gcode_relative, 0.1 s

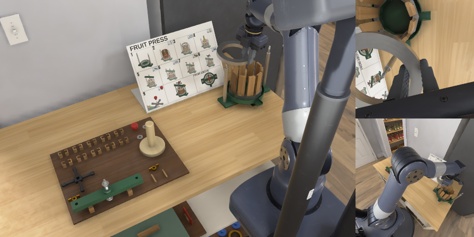R 561 -182 266, 8 3 -100, -97 -22 -9, 21. Base. Camera -342 578 1041, 66 -32 -68, -48 -88 -4

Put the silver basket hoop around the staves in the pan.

G91 G1 X2.9 Y-21.4 Z-11.5 A-0.6 B1.0 C-1.2 S9.9
